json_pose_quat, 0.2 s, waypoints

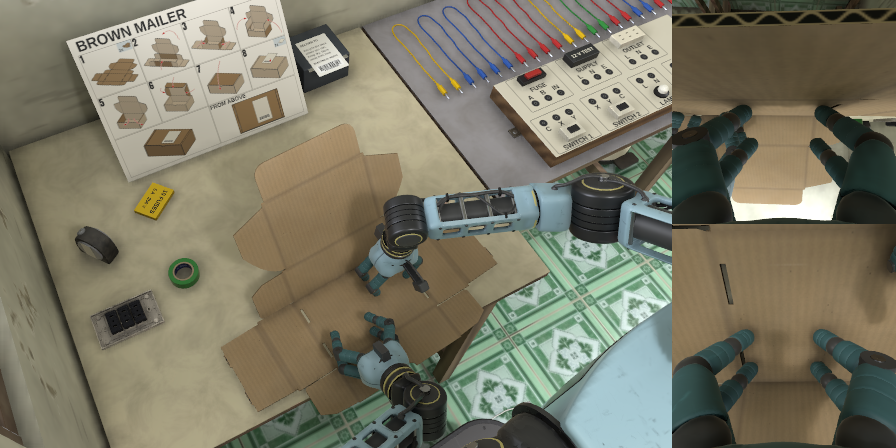R 474 38 18, 7 0 -100, -1 100 0, 54, tips 19 -35 130, 19 35 130, -19 35 131, -19 -35 131. L 399 159 30, 86 -3 -52, 3 100 0, 58, tips 19 36 131, 19 -38 131, -19 -35 131, -19 35 131. Base. Camera 94 435 1098, 42 -30 -86, -53 -85 3
{"right": {"position": [0.474, 0.038, 0.018], "rotation": [0.034, -0.005, 0.999, -0.001], "gripper": 0.054, "thumb": [0.019, -0.035, 0.130], "index": [0.019, 0.035, 0.130], "middle": [-0.019, 0.035, 0.131], "ring": [-0.019, -0.035, 0.131]}, "left": {"position": [0.399, 0.159, 0.030], "rotation": [0.491, 0.014, 0.871, -0.008], "gripper": 0.058, "thumb": [0.019, 0.036, 0.131], "index": [0.019, -0.038, 0.131], "middle": [-0.019, -0.035, 0.131], "ring": [-0.019, 0.035, 0.131]}, "base": [0.000, 0.000, 0.000]}

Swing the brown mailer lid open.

{"right": {"position": [0.474, 0.038, 0.009], "rotation": [0.034, -0.005, 0.999, -0.003], "gripper": 0.055, "thumb": [0.019, -0.035, 0.131], "index": [0.019, 0.036, 0.131], "ring": [-0.019, -0.036, 0.131]}, "left": {"position": [0.399, 0.160, 0.021], "rotation": [0.484, 0.012, 0.875, -0.009], "gripper": 0.043, "thumb": [0.022, 0.037, 0.131], "index": [0.019, -0.033, 0.131]}}
